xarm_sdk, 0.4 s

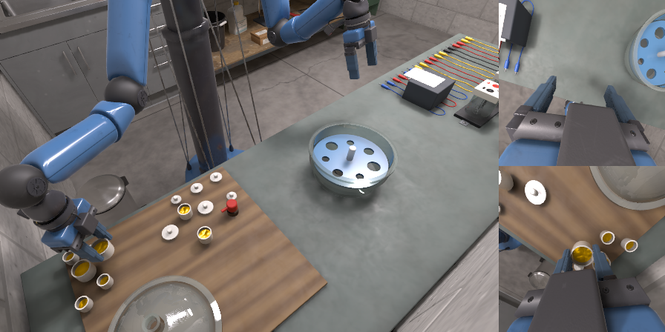R 387 -652 81, 13 11 -99, 67 -74 0, 41. L 508 209 184, 39 0 -92, 0 -100 0, 94. Base. Camera 850 -601 663, -49 44 -75, 71 70 -5
right.set_servo_cartesian([387.3, -652.0, 80.7, 179.9, -9.6, 41.9])
right.set_gripper_position(369)
left.set_servo_cartesian([508.5, 208.7, 183.9, -179.9, -22.9, -0.1])
left.set_gripper_position(850)
base.move(0.0, 0.0, 0.0)

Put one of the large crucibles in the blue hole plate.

right.set_servo_cartesian([410.0, -578.4, 122.7, 177.7, -10.1, 37.6])
right.set_gripper_position(314)
left.set_servo_cartesian([508.4, 209.2, 183.8, -179.9, -22.9, 0.0])
base.move(0.1, 0.1, 0.0)
